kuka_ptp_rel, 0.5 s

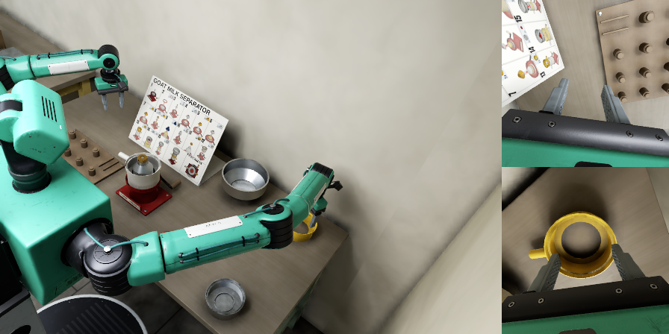R joints 95 33 -117 46 -71 76 -147, 775 -412 79, -1 -1 -100, -38 -92 2, 77. L joints 93 65 -84 100 93 -98 -76, 570 410 214, 0 0 -100, -93 37 0, 50. Torso joints 567. Base. Camera -201 -720 1171, 63 38 -67, 62 -77 15

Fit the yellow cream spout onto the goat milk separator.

R: PTP_REL {A1 -3.35, A2 -1.16, A3 0.25, A4 -0.52, A5 -0.62, A6 -2.96, A7 0.90}
